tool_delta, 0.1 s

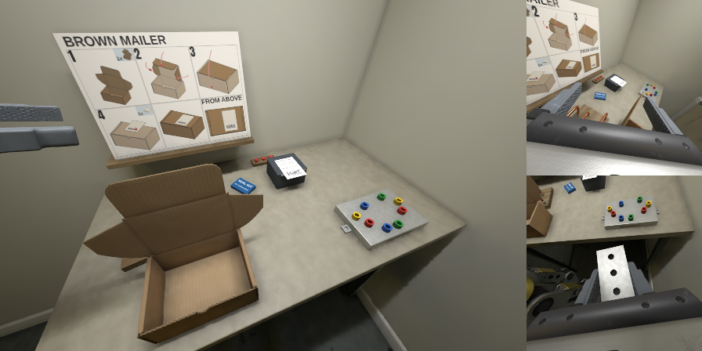R 446 287 23, -36 71 61, 86 0 51, 48. L -268 96 215, 63 30 71, 76 -4 -65, 110. Base. Head 5 41. Camera 473, 0 65 76, 100 0 0

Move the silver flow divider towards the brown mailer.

R501500499500500500490 L500500499 B500500558
